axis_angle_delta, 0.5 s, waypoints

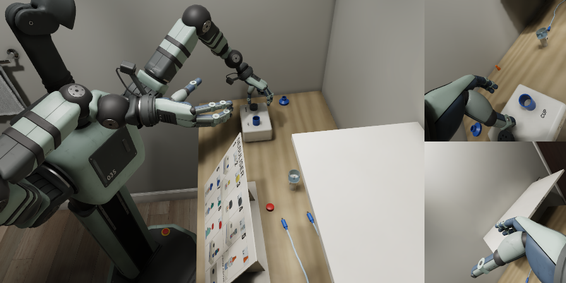R 427 84 1379, 39 92 -2, 91 -39 -11, 81, tips 13 -10 103, 18 89 104, 3 90 105, -11 90 102. L 309 583 954, 8 -15 -99, -97 -22 -4, 65, tips 13 -1 105, 20 -78 105, 5 -78 105, -8 -34 55. Base. Camera 717 -341 1755, -42 57 -70, 87 48 -12

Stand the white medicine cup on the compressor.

right position: 0.0 0.1 0.0
left position: 11.6 -11.5 0.9; rotation: -0.80 -0.35 0.48 29.9; gripper: 6.5; thumb: 0.0 0.0 0.0; index: 0.0 0.0 0.0; middle: 0.0 0.0 0.0; ring: 0.0 0.0 0.0
base: 0.0 0.0 0.0
